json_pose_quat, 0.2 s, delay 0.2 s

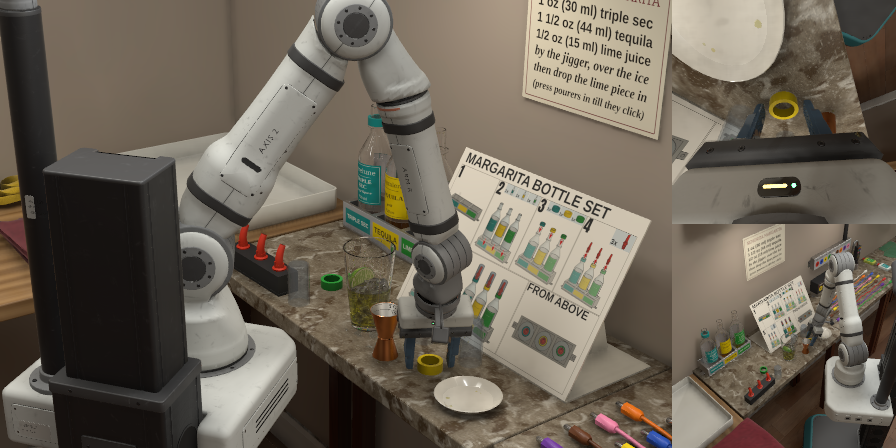R 260 -304 18, 29 12 -95, -38 92 0, 55. Base. Camera -1195 -640 865, 88 30 -38, 32 -95 0
{"arm": {"position": [0.260, -0.304, 0.018], "rotation": [0.154, -0.194, 0.968, 0.031], "gripper": 0.055}, "base": [0.000, 0.000, 0.000]}

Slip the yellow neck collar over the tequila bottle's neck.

{"arm": {"position": [0.260, -0.305, 0.014], "rotation": [0.154, -0.194, 0.968, 0.030], "gripper": 0.050}}
